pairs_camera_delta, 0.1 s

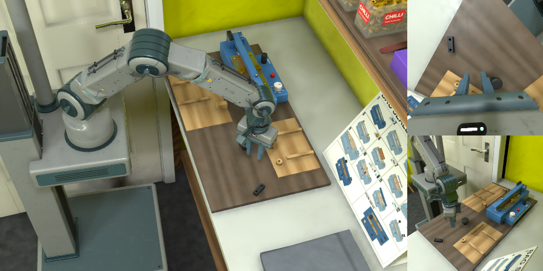R 155 52 1663, 0 65 76, -85 -41 34, 26. Camera 1383, 0 -65 -76

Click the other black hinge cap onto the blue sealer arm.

position x=+6 y=+49 z=-22 rotation rx=-0.2 ry=+3.6 rz=+3.5
